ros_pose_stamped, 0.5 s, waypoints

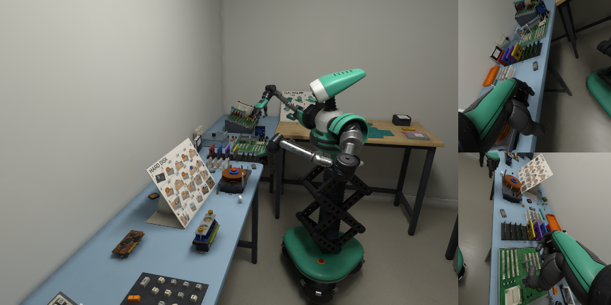R 328 -404 229, -1 1 -100, 87 49 0, 20, tips 16 22 107, 17 72 108, 6 44 74, -10 40 66, -21 40 59. L 452 124 98, 0 0 -100, -15 99 0, 47, tips 15 -4 125, 15 -89 126, 6 -43 74, -10 -40 66, -22 -39 59. Base. Camera 924 1487 762, -17 -91 -37, -98 20 -2
right_pose: {position: {x: 0.3280, y: -0.4040, z: 0.2286}, orientation: {x: -0.506, y: -0.862, z: -0.002, w: 0.005}}
right_gripper: {position: 0.0205}
right_thumb: {thumb_x: 0.0164, thumb_y: 0.0221, thumb_z: 0.1066}
right_index: {index_x: 0.0168, index_y: 0.0715, index_z: 0.1079}
right_middle: {middle_x: 0.0060, middle_y: 0.0437, middle_z: 0.0739}
right_ring: {ring_x: -0.0097, ring_y: 0.0399, ring_z: 0.0662}
right_little: {little_x: -0.0215, little_y: 0.0396, little_z: 0.0593}
left_pose: {position: {x: 0.4523, y: 0.1237, z: 0.0981}, orientation: {x: 0.077, y: -0.997, z: -0.002, w: 0.002}}
left_gripper: {position: 0.0474}
left_thumb: {thumb_x: 0.0150, thumb_y: -0.0040, thumb_z: 0.1248}
left_index: {index_x: 0.0147, index_y: -0.0892, index_z: 0.1258}
left_middle: {middle_x: 0.0063, middle_y: -0.0435, middle_z: 0.0742}
left_ring: {ring_x: -0.0100, ring_y: -0.0400, ring_z: 0.0658}
left_little: {little_x: -0.0216, little_y: -0.0393, little_z: 0.0595}
base: {forward: 0.0000, left: 0.0000, turn_left: 0.000}

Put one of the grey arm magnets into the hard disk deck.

right_pose: {position: {x: 0.3288, y: -0.4029, z: 0.2287}, orientation: {x: -0.506, y: -0.862, z: -0.002, w: 0.005}}
right_gripper: {position: 0.0199}
right_thumb: {thumb_x: 0.0163, thumb_y: 0.0226, thumb_z: 0.1064}
right_middle: {middle_x: 0.0057, middle_y: 0.0431, middle_z: 0.0735}
right_ring: {ring_x: -0.0097, ring_y: 0.0399, ring_z: 0.0656}
right_little: {little_x: -0.0210, little_y: 0.0397, little_z: 0.0589}
left_pose: {position: {x: 0.4530, y: 0.1246, z: 0.0976}, orientation: {x: 0.076, y: -0.997, z: -0.002, w: 0.003}}
left_gripper: {position: 0.0471}
left_thumb: {thumb_x: 0.0149, thumb_y: -0.0041, thumb_z: 0.1248}
left_index: {index_x: 0.0147, index_y: -0.0894, index_z: 0.1258}
left_middle: {middle_x: 0.0063, middle_y: -0.0435, middle_z: 0.0738}
left_ring: {ring_x: -0.0101, ring_y: -0.0402, ring_z: 0.0658}
left_little: {little_x: -0.0214, little_y: -0.0393, little_z: 0.0595}
base: {forward: -0.0219, left: -0.1005, turn_left: 0.055}
